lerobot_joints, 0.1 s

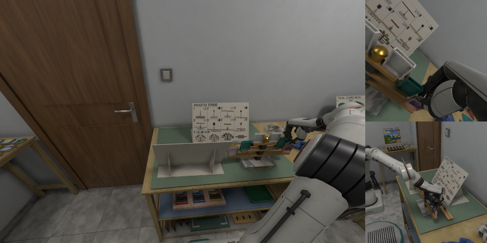R joints 59 23 77 18 65 -92, 504 -525 162, 4 -16 -99, 100 -3 5, 0, tips 21 57 176, 34 74 178, 9 75 177, -15 60 80, -31 59 72. Torso joints 387. Base. Camera 30 146 636, 84 -8 -53, -9 -100 0
{"j1.pos": 59.2, "j2.pos": 22.6, "j3.pos": 77.3, "j4.pos": 17.7, "j5.pos": 64.6, "j6.pos": -92.1, "grip.pos": 0, "thumb_x.pos": 20.9, "thumb_y.pos": 56.9, "thumb_z.pos": 175.9, "index_x.pos": 33.6, "index_y.pos": 74.0, "index_z.pos": 177.9, "middle_x.pos": 9.1, "middle_y.pos": 75.1, "middle_z.pos": 177.4, "ring_x.pos": -14.7, "ring_y.pos": 60.4, "ring_z.pos": 79.7, "little_x.pos": -31.2, "little_y.pos": 59.4, "little_z.pos": 72.4, "t1.pos": 387.2, "forward.pos": 0.0, "left.pos": 0.0, "turn_left.pos": 0.0}

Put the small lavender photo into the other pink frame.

{"j1.pos": 59.1, "j2.pos": 22.6, "j3.pos": 77.8, "j4.pos": 18.1, "j5.pos": 64.0, "j6.pos": -92.2, "grip.pos": 0, "thumb_x.pos": 22.0, "thumb_y.pos": 72.8, "thumb_z.pos": 170.0, "index_x.pos": 31.8, "index_y.pos": 65.8, "index_z.pos": 175.1, "middle_x.pos": 8.1, "middle_y.pos": 68.2, "middle_z.pos": 173.3, "ring_x.pos": -14.2, "ring_y.pos": 60.3, "ring_z.pos": 79.1, "little_x.pos": -30.2, "little_y.pos": 58.8, "little_z.pos": 72.0, "t1.pos": 387.2, "forward.pos": 0.0, "left.pos": 0.0, "turn_left.pos": 0.0}
